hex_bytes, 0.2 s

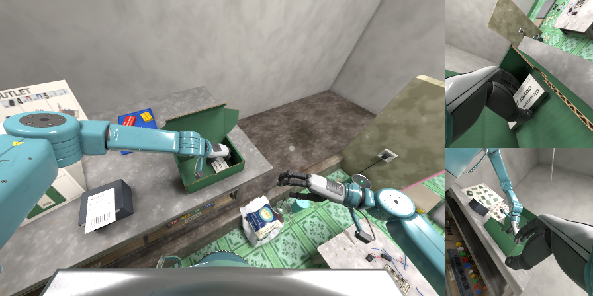R 204 440 198, -61 74 29, -67 -67 32, 50, tips 15 14 124, 21 79 126, 4 80 125. L -21 521 362, -11 97 22, -90 0 -44, 53, tips 15 -12 124, 21 -80 125, 4 -80 125. Base. Head 0 50. Camera 1392, 0 77 64, 100 0 0

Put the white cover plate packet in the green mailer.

80080080080080080079B8008008008008008008008008007FC7FD7EE8008008007557FB8658068087A98048007CE80C800800800800800
